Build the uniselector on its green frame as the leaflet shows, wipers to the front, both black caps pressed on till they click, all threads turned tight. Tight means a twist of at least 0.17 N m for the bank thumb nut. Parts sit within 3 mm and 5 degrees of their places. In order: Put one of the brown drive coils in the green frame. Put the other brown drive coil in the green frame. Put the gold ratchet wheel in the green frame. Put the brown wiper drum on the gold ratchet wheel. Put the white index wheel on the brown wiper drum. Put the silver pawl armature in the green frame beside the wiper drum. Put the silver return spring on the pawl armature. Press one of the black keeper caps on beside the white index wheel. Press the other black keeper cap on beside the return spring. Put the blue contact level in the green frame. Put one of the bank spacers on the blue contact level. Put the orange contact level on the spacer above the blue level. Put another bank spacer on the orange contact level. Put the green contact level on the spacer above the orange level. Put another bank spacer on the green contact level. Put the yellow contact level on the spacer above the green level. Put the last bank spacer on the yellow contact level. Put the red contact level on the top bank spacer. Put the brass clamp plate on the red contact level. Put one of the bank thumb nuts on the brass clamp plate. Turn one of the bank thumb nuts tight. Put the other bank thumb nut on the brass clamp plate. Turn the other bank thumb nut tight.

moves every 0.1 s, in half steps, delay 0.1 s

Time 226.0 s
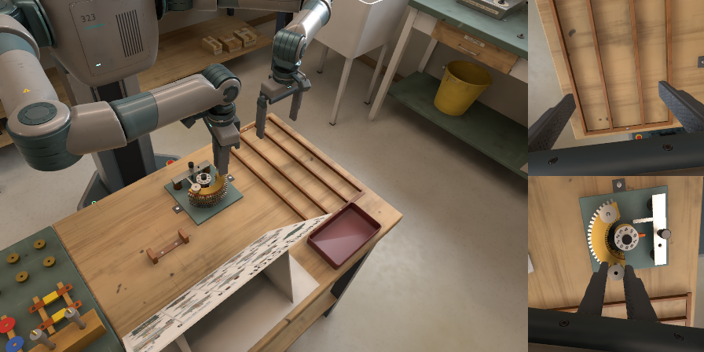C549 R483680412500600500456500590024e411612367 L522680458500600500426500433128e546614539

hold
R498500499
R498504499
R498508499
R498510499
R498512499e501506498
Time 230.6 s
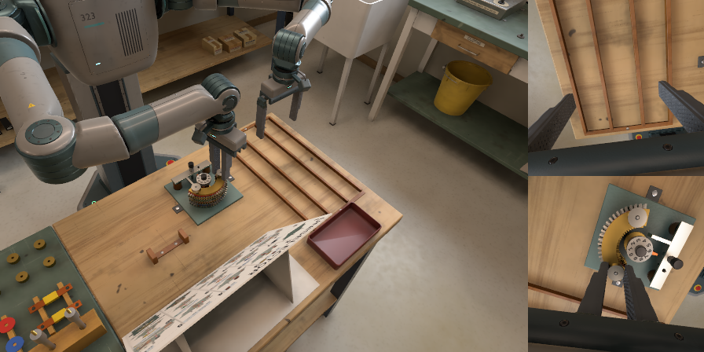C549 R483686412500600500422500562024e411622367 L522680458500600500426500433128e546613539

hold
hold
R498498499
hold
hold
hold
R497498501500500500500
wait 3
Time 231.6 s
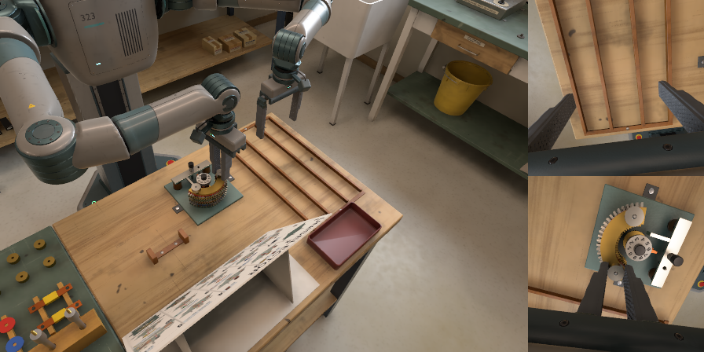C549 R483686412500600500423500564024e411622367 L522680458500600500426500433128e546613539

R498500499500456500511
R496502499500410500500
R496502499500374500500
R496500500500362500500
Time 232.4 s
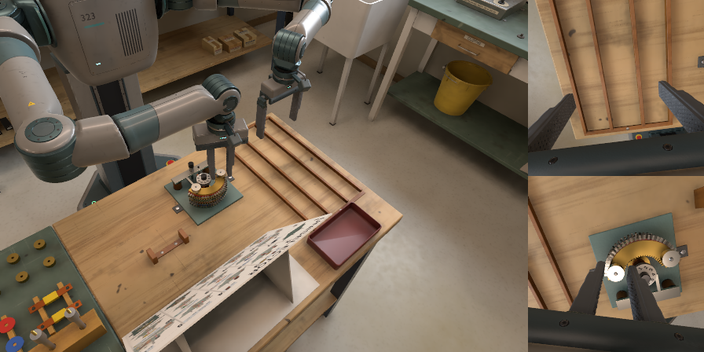C549 R483686412500600500414500450035e411620367 L522680458500600500426500433128e546613539

R497498501501356498500
R498498499501354498500
R496498499500354500500
R496498499500356500500
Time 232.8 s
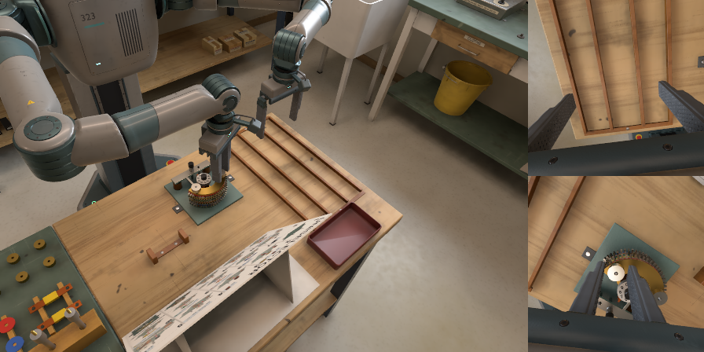C549 R483686412500600500480500402035e411619366 L522680458500600500426500433128e546613539

R497498501500356500500
R497498501500356500500
R498498499500356500500
R498498499500356500500
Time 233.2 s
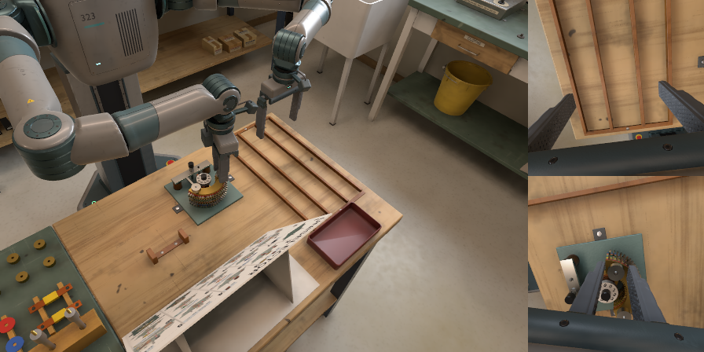C549 R483686412500600500559500419035e411618367 L522680458500600500426500433128e546613539

R498498499500356500500
R497498501501354498500
R497498501500354500500
R497498501500356500500
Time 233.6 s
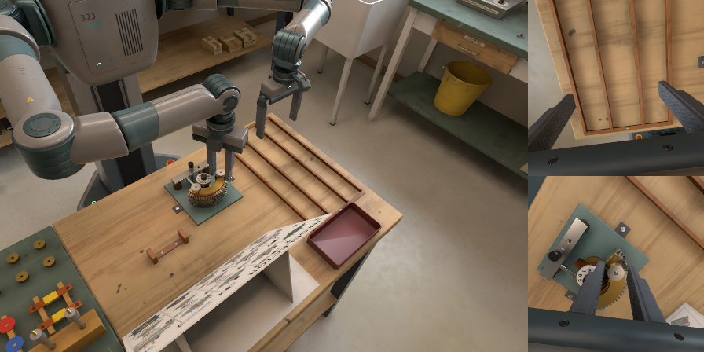C549 R483686412500600500599500490035e411618366 L522680458500600500426500433128e546613539

R497498501500356500500
R497498501500356500500
R496498499500356500500
R496498499500356500500
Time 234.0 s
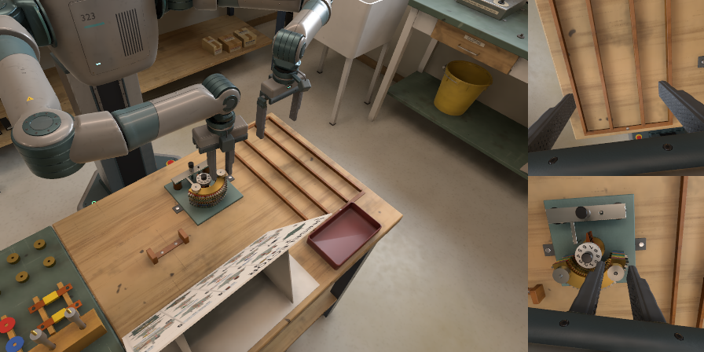C549 R483686412500600500575500567035e411617366 L522680458500600500426500433128e546613539

R496498499500356500500
R497498501500354500500
R497498501500354500500
R497500501500360500482e502490501
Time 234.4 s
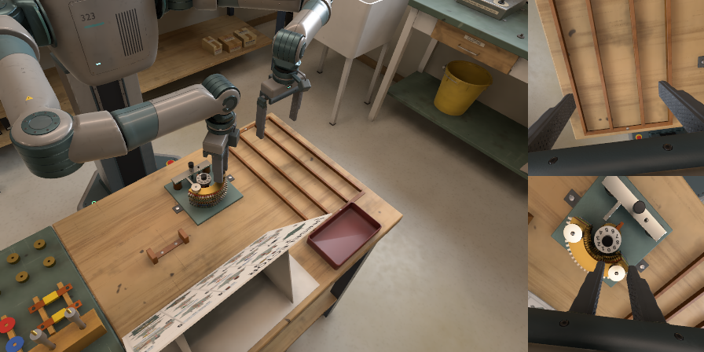C549 R483686412500600500500500600035e411617366 L522680458500600500426500433128e546613539

R497500501500398500500
R497498501498442499500
R498498499
R498498499500500500500
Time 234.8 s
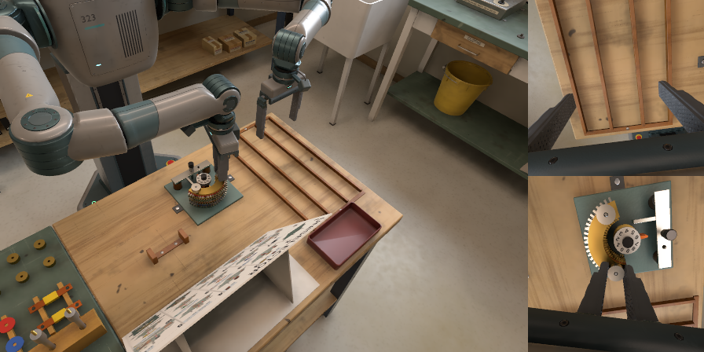C549 R483686412500600500457500590024e411615366 L522680458500600500426500433128e546614539

R498498499500542500492
R498498499500588500500
R498498499500622500500
R498498499500638500500
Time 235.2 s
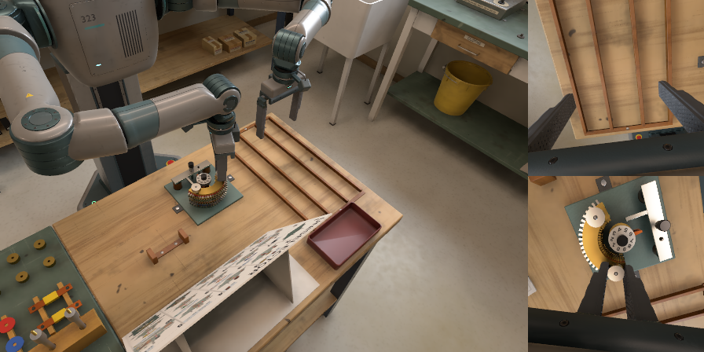C549 R483686412500600500493500600024e411616367 L522680458500600500426500433128e546614539

R498498499500644500500
R498498499498646499500
R498498499498646499500
R498498499498644499500
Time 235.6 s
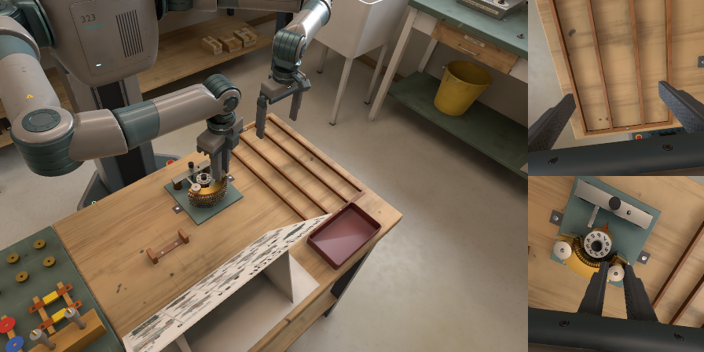C549 R483686412500600500569500572023e411616367 L522680458500600500426500433128e546614539

R498498499501644498500
R496498499501644498500
R496498499500644500500
R496498499500646500500
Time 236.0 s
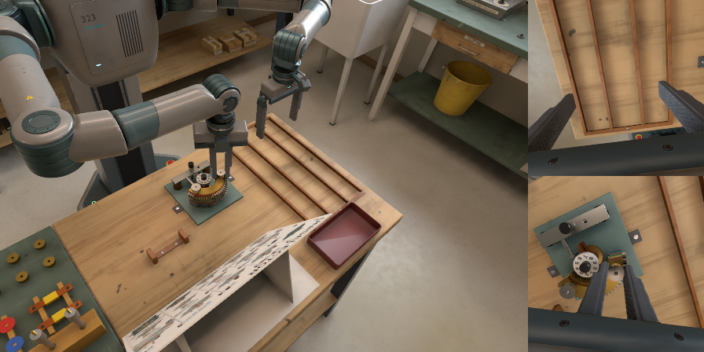C549 R483686412500600500600500497023e411617366 L522680458500600500426500433128e546614539

R496498499500646500500
R496498499500646500500
R496498499500644500500
R496498499500644500500
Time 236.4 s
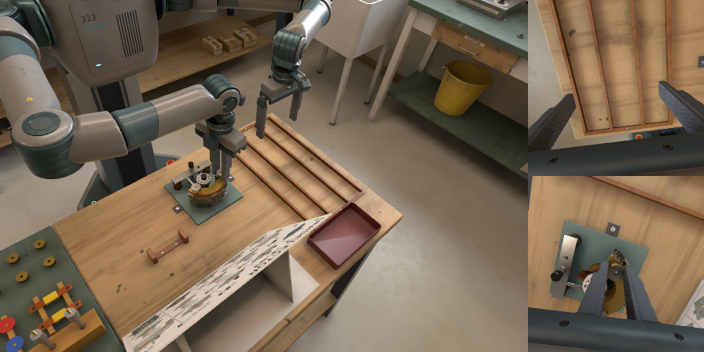C549 R483686412500600500565500424023e410618366 L522680458500600500426500433128e546614539

R496498499500644500500
R496500499500646500500
R496500499500646500500
R496500499500646500500
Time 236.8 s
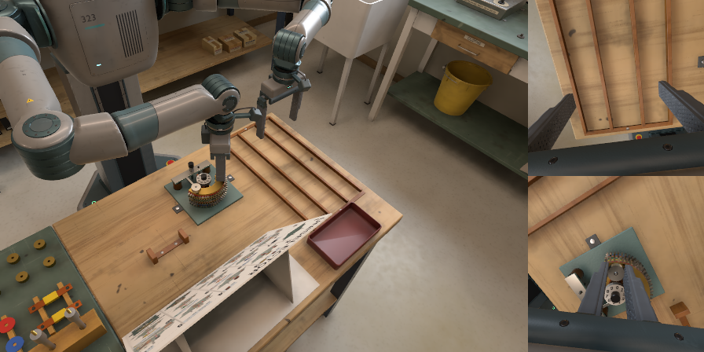C549 R483686412500600500487500401023e410619366 L522680458500600500426500433128e546614539

R496500499500644500500
R496500499500644500500
R496500499500644500500
R496500499500646500500
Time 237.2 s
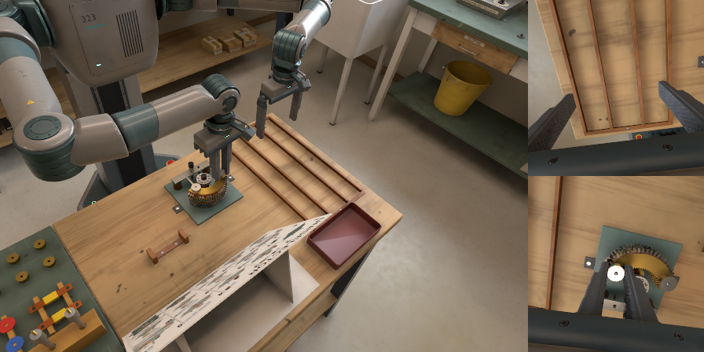C549 R483686412500600500418500443023e411620366 L522680458500600500426500433128e546614539

R496500499500646500500
R496500499500646500500
R496500499500646500500
R496500499500640500500
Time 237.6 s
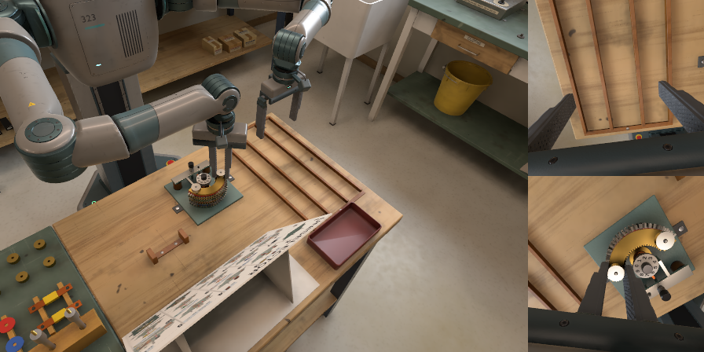C549 R483686412500600500403500523023e411621367 L522680458500600500426500433128e546614539

R496500499500602500500
R496500499500558500500
hold
hold
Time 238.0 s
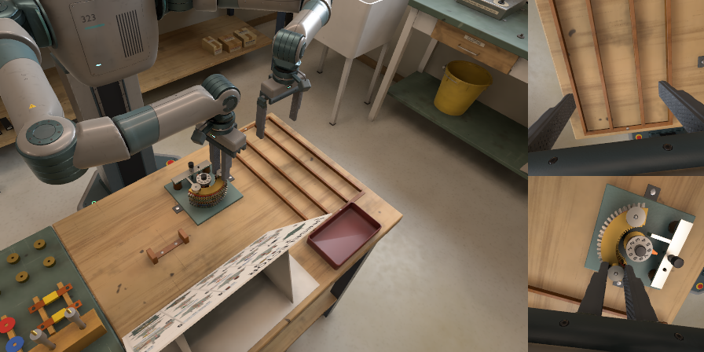C549 R483686412500600500423500564023e411622367 L522680458500600500426500433128e546614539

hold
hold
R496500499500452500511
R496500499500406500500
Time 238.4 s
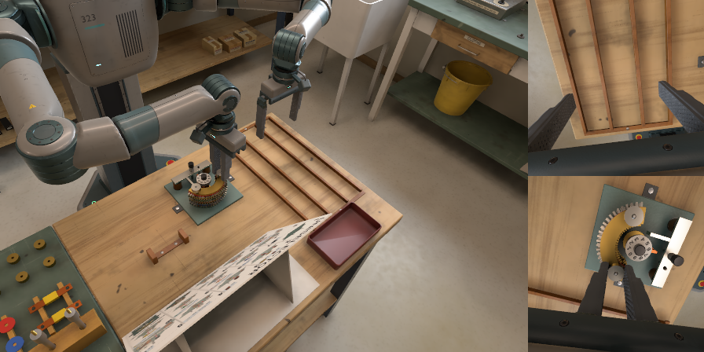C549 R483686412500600500420500560028e411622367 L522680458500600500426500433128e546614539

R498500499500370500500
R497498501500358500500
R497496503500356500500
R497498503500356500500
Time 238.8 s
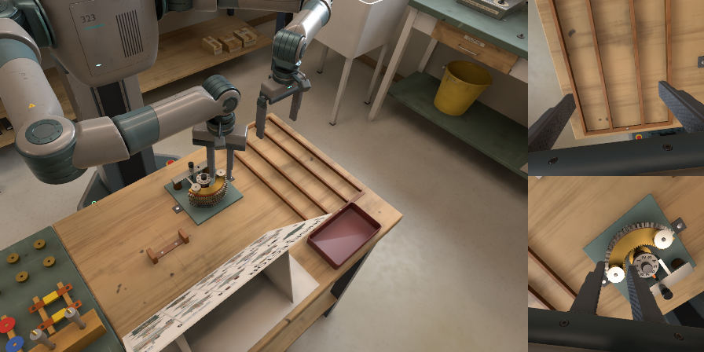C549 R483686411500600500401500487034e411621367 L522680458500600500426500433128e546614539

R497498501500356500500
R497498501500356500500
R498498499500354500500
R497498501500354500500
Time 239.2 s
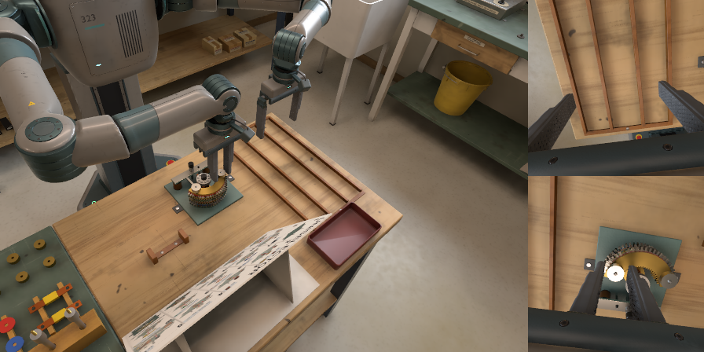C549 R483686412500600500443500418034e411620367 L522680458500600500426500433128e546614539

R498498499500354500500
R498498499500356500500
R498498499500356500500e500490500
R496498500500356500500
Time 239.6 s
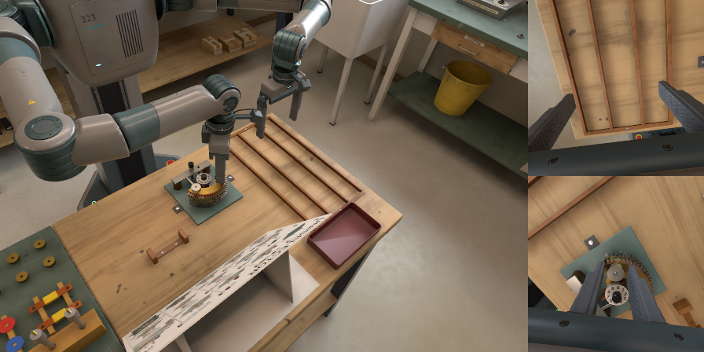C549 R483686412500600499523500403034e411619367 L522680458500600500426500433128e546614539

R496498500500356500500
R497498501500356500500
R498498499502354501500
R498498499502354501500
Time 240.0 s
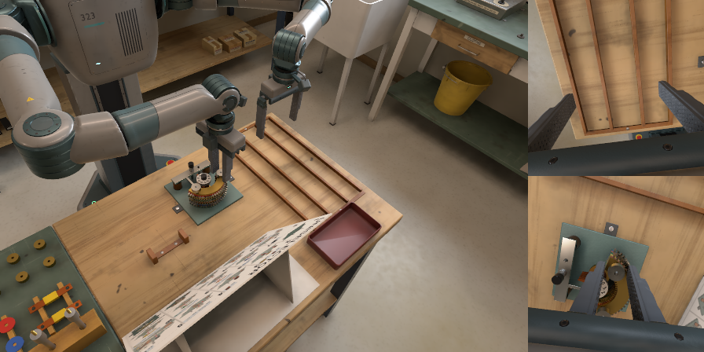C549 R483686412500600500587500451034e411618367 L522680458500600500426500433128e546613539

R498498499500354500500
R497498501500356500500
R497498501500356500500
R496498500500356500500
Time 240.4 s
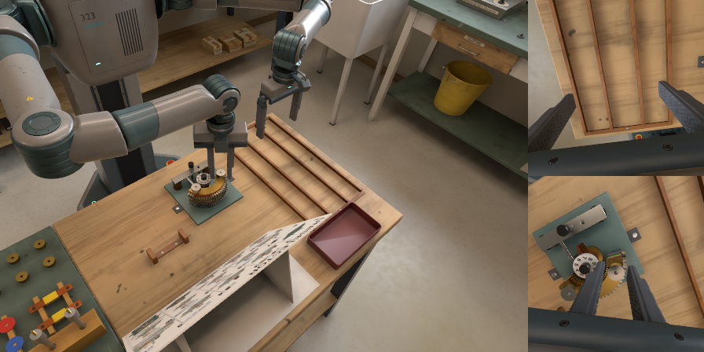C549 R483686412500600500595500533034e411617367 L522680458500600500426500433128e546613539

R496498500500356500500
R496498500500356500500
R497498501500356500500
R497498501500354500500
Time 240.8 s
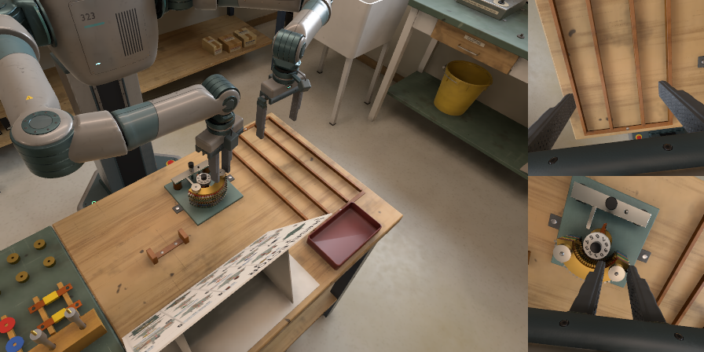C549 R483686412500600500539500592034e411617366 L522680458500600500426500433128e546613539

R498498499500354500500
R498498499500362500482
R498498499500402500500
R497498501
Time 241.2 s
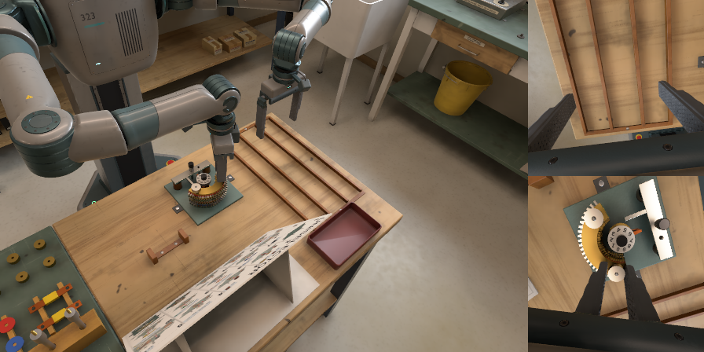C549 R483686412500600500464500593024e411616366 L522680458500600500426500433128e546613539

hold
R498498499500502500500
R498498499500544500492
R498498499500590500500
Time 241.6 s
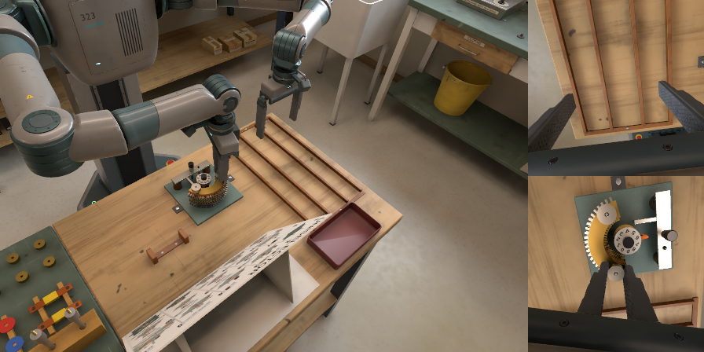C549 R483686412500600500462500593023e411616367 L522680458500600500426500433128e546613539

R498498499498626499500
R498498499498640499500
R498498499498644499500e500500500
R498498499500644500500
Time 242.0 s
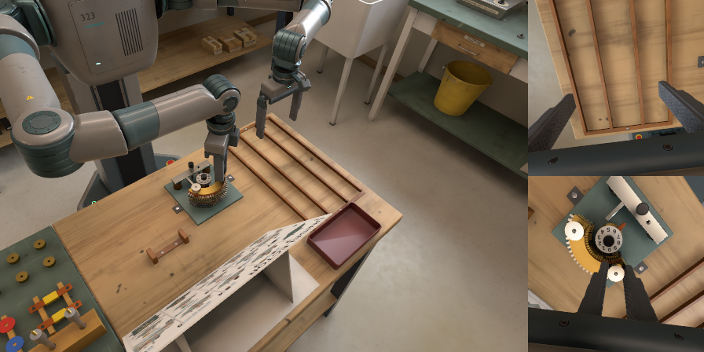C549 R483686412500600500535500593023e411617367 L522680458500600500426500433128e546613539

R498500499500646500500
R498500499500646500500
R496500499500646500500
R496500499500644500500
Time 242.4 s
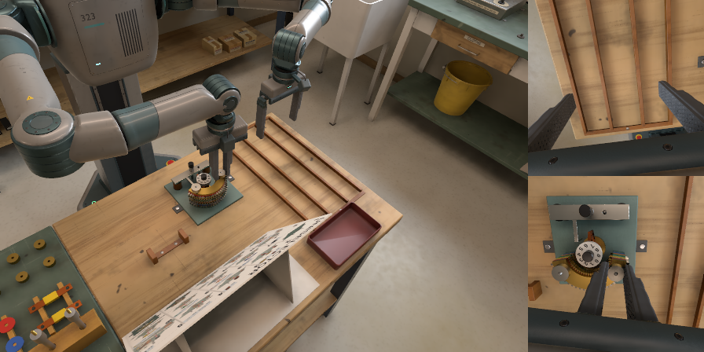C549 R483686412500600500593500536023e411617367 L522680458500600500426500433128e546614539

R496500499500644500500
R496500499500644500500
R496500499500646500500
R496500499500646500500
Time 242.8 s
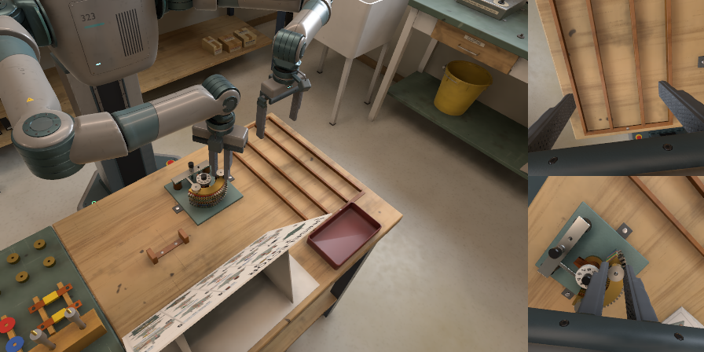C549 R483686412500600500589500455023e411618366 L522680458500600500426500433128e546614539

R496500499500646500500
R496500499500644500500
R496500499500644500500e505502504
R496500499500644500500
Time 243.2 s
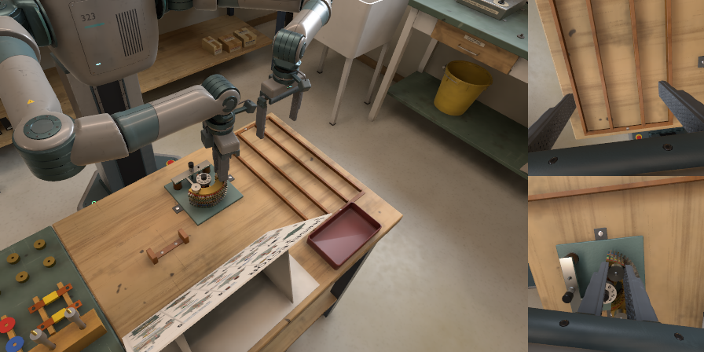C549 R483686412500600500527500404023e411619366 L522680458500600500426500433128e546613539

R496500499500646500500
R496500499500646500500
R496500499500646500500
R496500499500644500500
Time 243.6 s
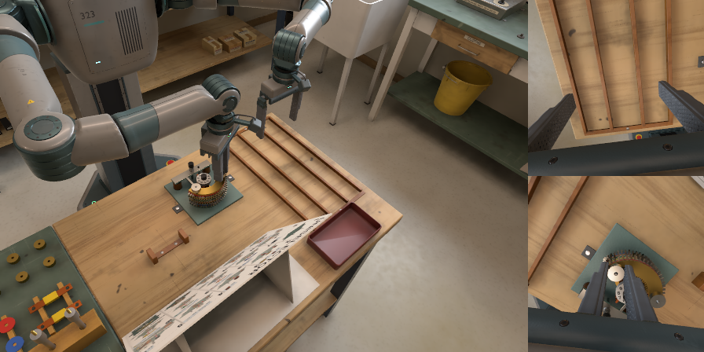C549 R483686412500600500446500416023e411620367 L522680458500600500426500433128e546613539

R496500499500644500500
R496500500500644500500e500508500
R496500500500644500500
R496500500500646500500
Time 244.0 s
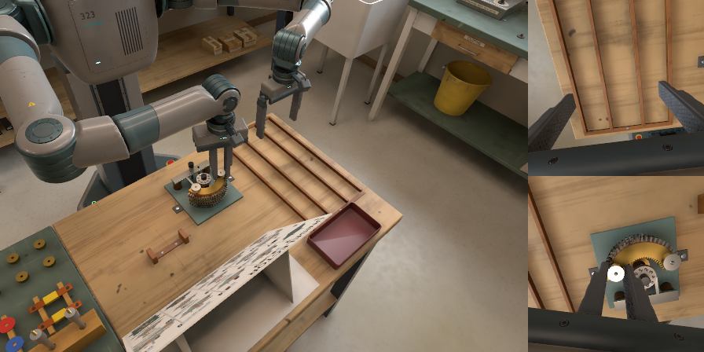C549 R483687412500600500401500483023e411621367 L522680458500600500426500433128e546613539

R496500500500646500500
R498500499500638500500
R498500499500598500500
hold
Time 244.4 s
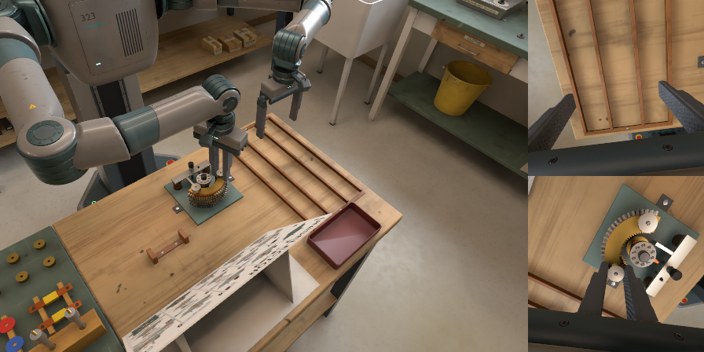C549 R483687412500600500418500557023e411623367 L522680458500600500426500433128e546613539

hold
hold
R498500499500502500500
hold
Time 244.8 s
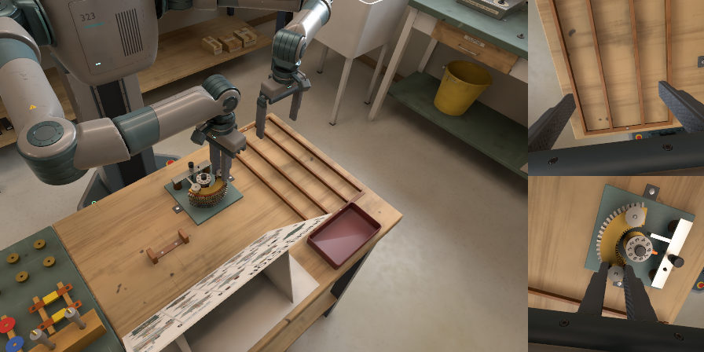C549 R483687412500600500423500563023e411623367 L522680458500600500426500433128e546613539

hold
hold
R498500499500452500511
R498500499500406500500
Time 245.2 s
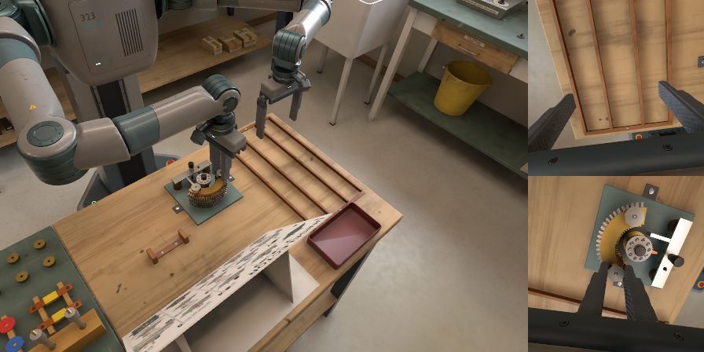C549 R483687412500600500420500560031e411623367 L522680458500600500426500433128e546613539

R497500501500370500500
R496498500500360500500
R495496502501356498500
R497496501501356498500
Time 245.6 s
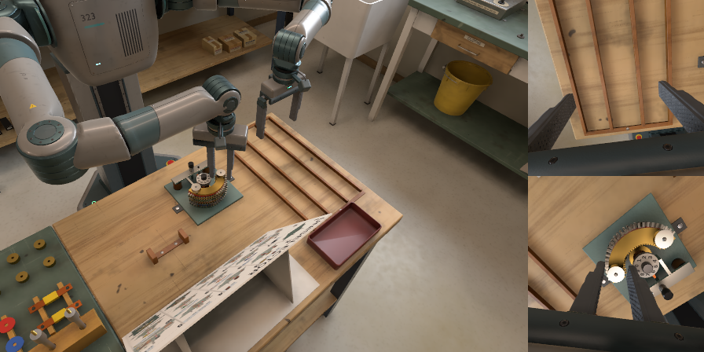C549 R483687412500600500401500487034e411622367 L522680458500600500426500433128e546613539

R497498501500354500500
R498498499500356500500
R498498499500356500500
R497498501500356500500
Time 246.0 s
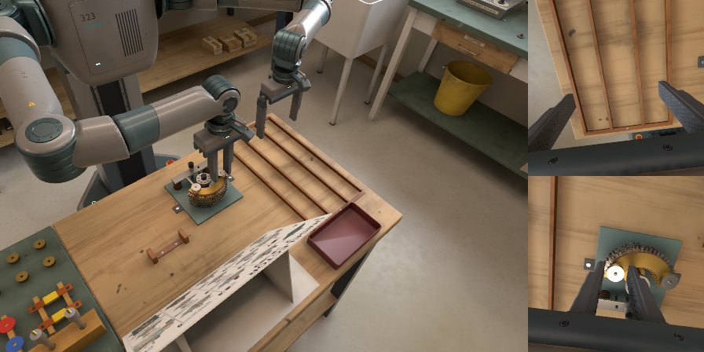C549 R483687412500600500443500418034e411620367 L522680458500600500426500433128e546613539

R497498501500354500500
R497498501500354500500
R497498501500356500500
R498498499500356500500
